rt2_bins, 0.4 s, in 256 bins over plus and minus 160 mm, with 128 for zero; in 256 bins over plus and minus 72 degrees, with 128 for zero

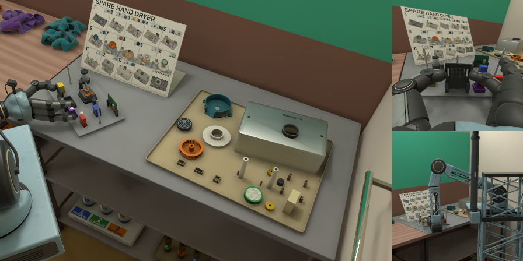R 289 518 924, 99 15 -4, 15 -99 -1, 46, tips 0 -36 158, 30 100 174, 0 34 161, -30 100 174. Base. Camera 196 -561 1823, 37 59 -72, 89 -44 9

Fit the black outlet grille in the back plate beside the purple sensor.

0 127 128 119 128 128 128 203 128 128 128 128 128 128 128 128 128 128 128 128 128 128 128
